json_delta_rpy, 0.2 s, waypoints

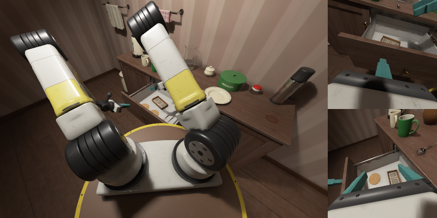R 683 -5 850, 65 45 -61, 57 -82 0, 107. L 583 236 742, 55 -56 -61, -71 -70 0, 0. Camera -56 -4 1400, 66 -5 -75, -7 -100 0

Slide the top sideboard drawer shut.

{"right": {"position": {"x": -36.6, "y": -33.6, "z": 14.3}, "rotation": {"roll": 0.1, "pitch": 0.1, "yaw": 0.2}}, "left": {"position": {"x": 4.3, "y": -4.6, "z": -12.8}, "rotation": {"roll": 0.3, "pitch": -0.1, "yaw": 0.3}}}
